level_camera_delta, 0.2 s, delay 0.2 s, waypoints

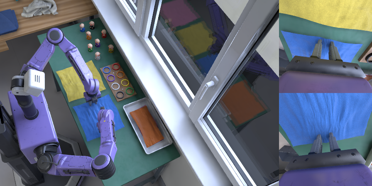R -25 1656 675, 0 100 0, 90 0 44, 26. L -116 1656 866, 0 100 0, 90 0 43, 26. Base. Camera 2410, 9 86 50, 99 -11 0

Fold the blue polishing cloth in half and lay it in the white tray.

R502504501500500500489 L501503501501499499489 B500500500
